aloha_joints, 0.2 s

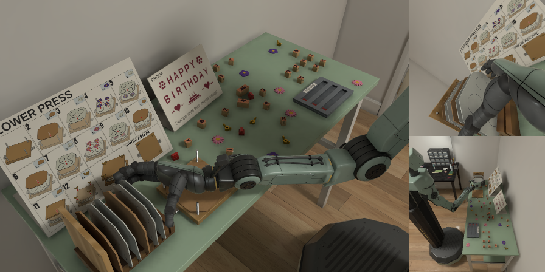R joints -62 21 82 -13 -19 99, 429 704 118, -8 99 -12, 100 9 0, 115, tips 20 -37 132, 27 148 133, 5 149 133, -17 149 129. Torso joints 535. Base. Camera -67 930 823, 55 -47 -69, -66 -75 -1
[-1.083, 0.375, 1.428, -0.233, -0.338, 1.722, 1.00, 0.020, -0.037, 0.132, 0.027, 0.148, 0.133, 0.005, 0.149, 0.133, -0.017, 0.149, 0.129, 0.535, 0.000, 0.000, 0.000]

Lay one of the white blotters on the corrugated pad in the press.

[-1.083, 0.374, 1.419, -0.236, -0.328, 1.733, 1.00, 0.020, -0.037, 0.133, 0.027, 0.148, 0.133, 0.005, 0.149, 0.134, -0.017, 0.148, 0.130, 0.535, 0.000, 0.000, 0.000]
